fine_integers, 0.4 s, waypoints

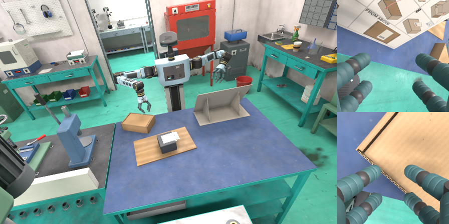R 417 -329 119, 17 5 -98, 25 -97 -1, 24, tips 19 -20 131, 19 20 131, -19 21 131, -19 -21 131. L 340 311 233, 47 -59 -66, 21 -65 73, 48, tips 18 32 131, 19 -32 131, -19 -33 131, -19 32 131. Base. Camera 1635 -235 936, -81 6 -58, 17 98 -13
41747,-32921,11897,-30727,-3956,-2752,2447,1878,-2037,13120,1857,2030,13112,-1857,2082,13129,-1857,-2086,13125,33988,31091,23320,22861,4994,4657,4844,1842,3236,13093,1857,-3228,13104,-1857,-3268,13095,-1857,3197,13071,0,0,0

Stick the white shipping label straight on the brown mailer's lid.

42077,-32171,12013,-30810,-3991,-2694,2487,1877,-2034,13109,1857,2054,13105,-1857,2024,13127,-1857,-2033,13124,34352,31926,22955,22789,5020,4595,4839,1842,3195,13095,1857,-3259,13108,-1857,-3274,13088,-1857,3189,13078,4123,7297,1999
